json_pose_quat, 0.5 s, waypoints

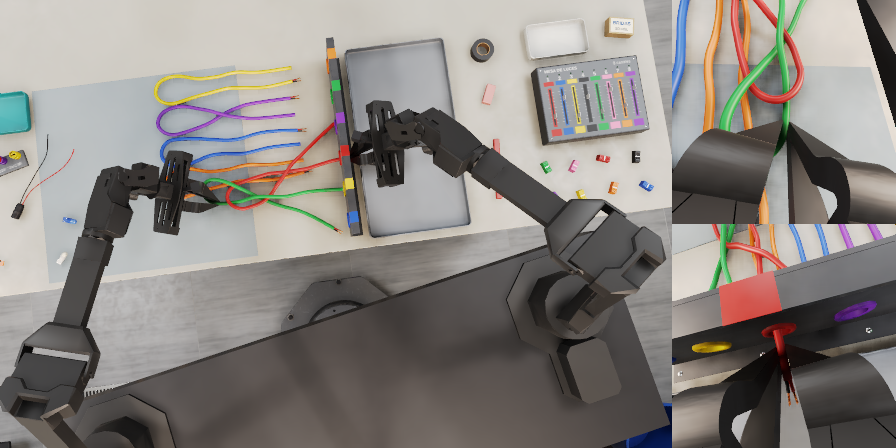R 465 -154 38, 9 52 -85, 98 -17 -1, 5. L 472 136 13, -26 -50 -83, -89 46 -1, 5. Camera 290 -56 982, 7 -2 -100, -31 -95 0
{"right": {"position": [0.465, -0.154, 0.038], "rotation": [0.179, -0.737, -0.617, -0.209], "gripper": 0.005}, "left": {"position": [0.472, 0.136, 0.013], "rotation": [0.250, 0.495, -0.818, 0.155], "gripper": 0.005}}

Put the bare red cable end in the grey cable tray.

{"right": {"position": [0.458, -0.205, 0.038], "rotation": [0.181, -0.734, -0.619, -0.212], "gripper": 0.000}, "left": {"position": [0.461, 0.174, 0.020], "rotation": [0.249, 0.491, -0.821, 0.153], "gripper": 0.001}}
